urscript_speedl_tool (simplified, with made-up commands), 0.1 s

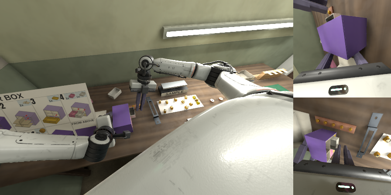R -43 475 322, -17 93 -33, 94 25 24, 13. L -189 498 259, -17 69 70, 16 72 -67, 70. Base. Camera 551, 0 76 65, 100 0 0

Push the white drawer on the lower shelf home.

right: speedl(in_tool([0.021, -0.046, 0.074, 0.08, -0.05, -0.10]), a=5)
right: rq_move(230)
left: speedl(in_tool([0.000, 0.000, 0.000, 0.00, 0.00, 0.00]), a=5)
left: rq_move(116)
set_base([0.000, 0.000, 0.00])
